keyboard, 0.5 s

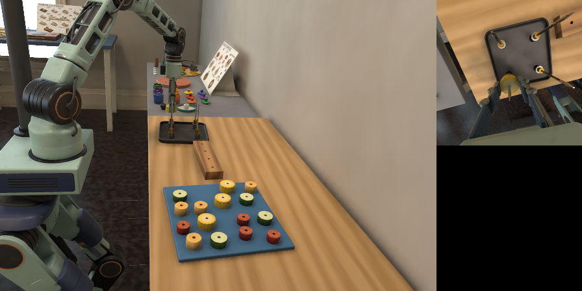R -151 469 1380, 0 100 -1, 17 -1 -99, 44. Base. Camera 578, 4 42 91, 100 -9 0

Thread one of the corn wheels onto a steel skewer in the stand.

> f32 x8
